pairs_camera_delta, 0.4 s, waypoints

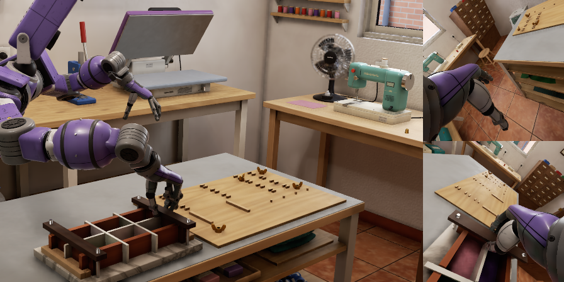R -122 169 1504, -5 95 30, 73 -17 66, 22, tips 15 28 124, 24 64 126, 6 65 125, -10 43 56. L -259 -88 2248, -5 96 27, -100 -2 -8, 96, tips 15 12 123, 21 -106 124, 4 -106 125, -13 -107 122. Base. Camera 654, 4 -96 -27

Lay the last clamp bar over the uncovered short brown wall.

R: position x=+0 y=+1 z=+0 rotation rx=+0.1 ry=+0.0 rz=-0.1 grip=+3 thumb thumb_x=+0 thumb_y=-1 thumb_z=+0 index index_x=+0 index_y=+1 index_z=+0 middle middle_x=+0 middle_y=+2 middle_z=+0 ring ring_x=+0 ring_y=+0 ring_z=+0 | L: position x=+0 y=+0 z=+0 | base forward=+0 left=+0 turn_left=+0.0
